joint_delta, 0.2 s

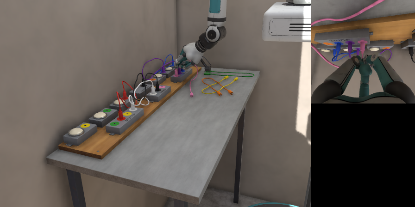R joints 28 55 122 -16 -46 -36, 574 -214 93, 73 -16 -66, 64 48 59, 23, tips 0 21 114, -5 4 131, 8 11 147, 15 -16 86, -14 -5 147. Torso joints 884. Base. Camera 78 1074 473, 41 -83 -38, -91 -42 -5

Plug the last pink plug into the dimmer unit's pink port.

R487394585521574488501t500503495i489501488m500500500r497500507l500500499
